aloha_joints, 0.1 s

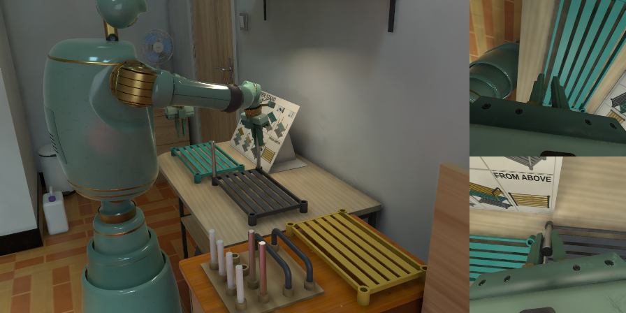R joints 80 -5 -87 48 93 -88 68, 586 32 143, 18 4 -98, 22 -98 0, 15. L joints 78 67 -94 127 98 -92 -4, 356 281 155, 1 -1 -100, 100 -8 1, 14. Torso joints 344. Base. Camera -236 -1413 714, 41 84 -35, 89 -46 -5
[1.357, 1.169, -1.639, 2.222, 1.713, -1.611, -0.078, 0.13, 1.394, -0.083, -1.519, 0.837, 1.632, -1.545, 1.186, 0.13, 0.344, 0.000, 0.000, 0.000]

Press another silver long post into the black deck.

[1.357, 1.170, -1.639, 2.223, 1.714, -1.611, -0.078, 0.13, 1.393, -0.090, -1.519, 0.824, 1.637, -1.551, 1.182, 0.34, 0.344, 0.000, 0.000, 0.000]
